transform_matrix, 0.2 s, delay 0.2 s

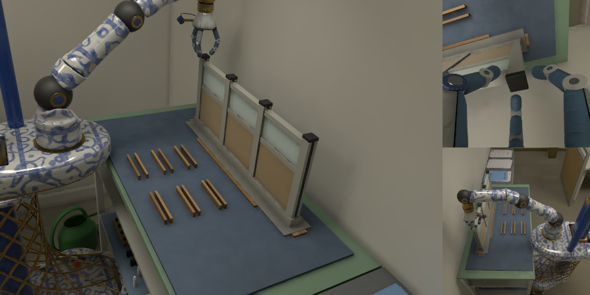R 620 111 336, 0 0 -100, 70 71 0, 51, tips 0 -33 147, 29 17 147, -29 16 147. Base. Camera -50 -1237 818, 44 74 -51, 88 -46 9
matrix: -0.713 0.701 0.002 0.620 0.701 0.713 -0.004 0.111 -0.004 -0.001 -1.000 0.336; gripper: 0.051; thumb: 0.000 -0.033 0.147; index: 0.029 0.017 0.147; middle: -0.029 0.016 0.147
base: 0.000 0.000 0.000

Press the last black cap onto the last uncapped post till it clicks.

matrix: -0.713 0.701 0.000 0.553 0.701 0.713 -0.004 0.111 -0.003 -0.002 -1.000 0.375; index: 0.029 0.016 0.147
